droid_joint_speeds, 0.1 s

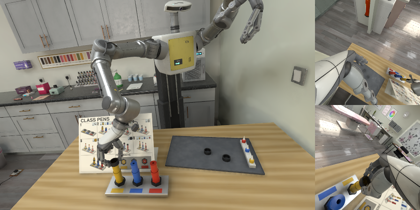R joints 72 81 -104 71 -109 65 -70, 550 -684 142, -1 0 -100, -6 -100 0, 29, tips 15 26 134, 26 71 135, 6 70 136, -11 46 60. L joints 110 2 -31 32 71 -101 81, 694 -204 586, -42 -54 -73, -79 -17 59, 104, tips 9 10 133, 25 -112 135, 6 -113 135, -11 -113 131. Torso joints 894. Base. Camera 1109 -708 593, -83 38 -40, 46 88 -12

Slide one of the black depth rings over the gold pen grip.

[-0.05, -0.20, 0.04, -0.34, 0.24, 0.35, 0.29, 0.87, 0.000, 0.000, 0.000, 0.000, 0.000, 0.000, 0.000, 0.000, 0.000, 0.000, 0.000, 0.000, 0.01, -0.01, 0.00, -0.03, 0.00, 0.01, -0.01, 0.00, 0.000, 0.000, 0.000, 0.000, 0.000, 0.000, 0.000, 0.000, 0.000, 0.000, 0.000, 0.000, 0.000, 0.000, 0.000, 0.00]
